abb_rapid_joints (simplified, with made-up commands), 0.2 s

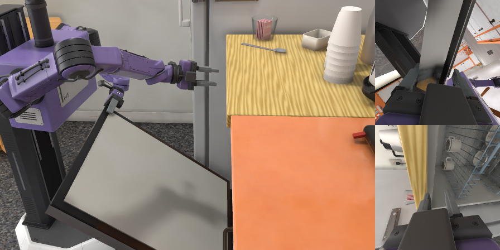R joints 124 8 56 100 7 52 2, 609 117 905, 86 47 -21, -7 -30 -95, 36. L joints 94 143 32 125 -29 -93 29, 95 259 611, 1 -95 -32, 64 -24 73, 79. Torso joints 536. Camera 842 -1090 1459, -23 82 -52, 97 25 -3
T_ROB_R: MoveAbsJ [123.9,7.8,56.4,100.1,6.8,52.1,2.1], v10, fine, tool0;
T_ROB_R: g_MoveTo 36.4;
T_ROB_L: MoveAbsJ [94.3,143.5,31.8,124.8,-29.4,-93.0,28.8], v10, fine, tool0;
T_ROB_L: g_MoveTo 79.0;
Set_torso [535.9];

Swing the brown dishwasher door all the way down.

T_ROB_R: MoveAbsJ [115.2,8.4,53.9,98.9,-9.8,58.7,9.7], v300, fine, tool0;
T_ROB_L: MoveAbsJ [95.9,142.2,21.9,116.9,-34.8,-85.3,10.7], v300, fine, tool0;
T_ROB_L: g_MoveTo 82.0;
Set_torso [535.1];
